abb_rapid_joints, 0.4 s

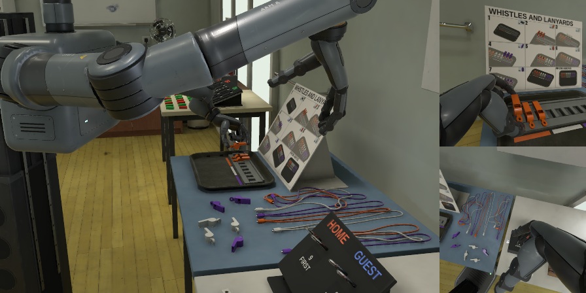R joints 80 49 -44 57 -88 107 -152, 589 -137 385, -62 24 -75, 78 15 -61, 96, tips 17 -13 122, 29 106 123, 6 107 125, -18 107 121. L joints -36 69 21 74 137 -47 -25, 357 640 57, 31 -59 -75, -90 -45 -1, 39, tips 16 -9 123, 27 -85 125, 6 -44 71, -13 -40 64. Torso joints 657. Base. Camera 597 -975 558, -18 94 -30, 98 18 -1
T_ROB_R: MoveAbsJ [79.6,49.0,-43.7,57.0,-88.2,107.0,-151.8], vmax, fine, tool0;
T_ROB_R: g_MoveTo 96.0;
T_ROB_R: Set_thumb [16.8,-12.7,121.9];
T_ROB_R: Set_index [29.1,106.0,123.5];
T_ROB_R: Set_middle [5.6,106.9,124.6];
T_ROB_R: Set_ring [-18.0,106.8,121.1];
T_ROB_L: MoveAbsJ [-35.8,69.3,20.7,73.7,136.8,-47.2,-25.1], vmax, fine, tool0;
T_ROB_L: g_MoveTo 38.9;
T_ROB_L: Set_thumb [15.8,-9.1,123.3];
T_ROB_L: Set_index [27.0,-85.0,125.2];
T_ROB_L: Set_middle [5.6,-44.1,71.2];
T_ROB_L: Set_ring [-13.2,-40.2,63.5];
Set_torso [656.7];
Set_base [0.0,0.0,0.0];

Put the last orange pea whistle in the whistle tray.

T_ROB_R: MoveAbsJ [79.6,49.0,-43.7,57.0,-88.3,107.0,-151.8], vmax, fine, tool0;
T_ROB_R: Set_thumb [16.8,-12.6,122.0];
T_ROB_R: Set_index [29.1,105.9,123.5];
T_ROB_L: MoveAbsJ [-35.0,68.8,20.0,73.3,136.3,-47.1,-25.6], vmax, fine, tool0;
T_ROB_L: g_MoveTo 35.8;
T_ROB_L: Set_thumb [16.6,-11.4,123.4];
T_ROB_L: Set_index [27.0,-82.9,125.2];
T_ROB_L: Set_middle [5.6,-44.1,71.1];
T_ROB_L: Set_ring [-13.1,-40.1,64.2];
